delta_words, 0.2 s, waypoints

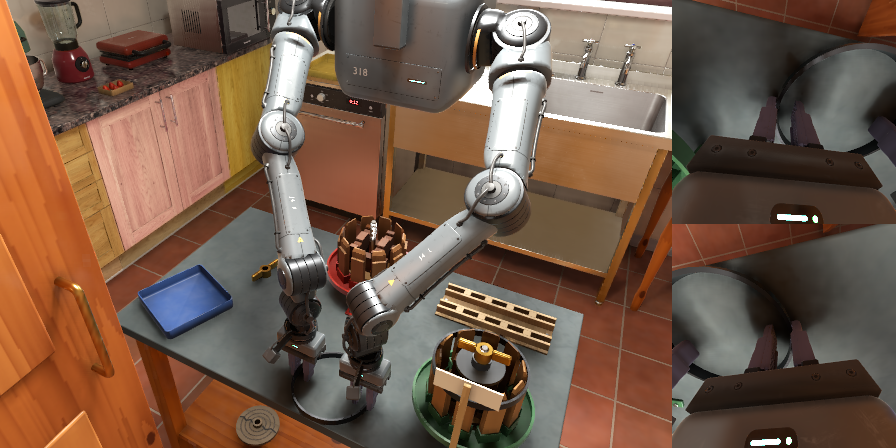R -74 918 730, -2 100 1, -88 -2 48, 23. L 61 917 656, 1 100 -1, -88 2 47, 23. Base. Camera 1731, 0 58 82, 100 0 0

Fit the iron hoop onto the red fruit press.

R right 11 near 5 tipright 1 close 2 L left 10 away 7 tipaway 1 cw 1 tipleft 1 close 2 B500500500
